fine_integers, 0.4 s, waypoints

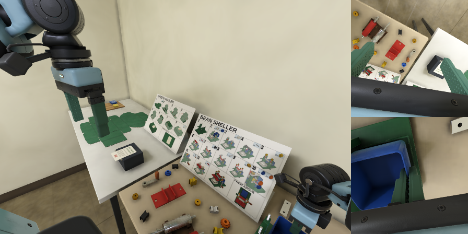R 603 -81 880, -2 0 -100, 97 -25 -2, 2. L 291 391 1231, 0 0 -100, 0 100 0, 110. Base. Head 37 25. Camera 171 55 1381, 73 55 -42, 60 -80 0
60349,-8137,87964,-24784,-19164,230,215,29089,39107,123101,-18,31397,9,11000,0,0,0,6435,4309

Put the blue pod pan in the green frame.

60738,-8279,87296,-24792,-19163,214,0,29050,39098,123121,-19,31393,8,11000,-22,9,-1,6435,4310
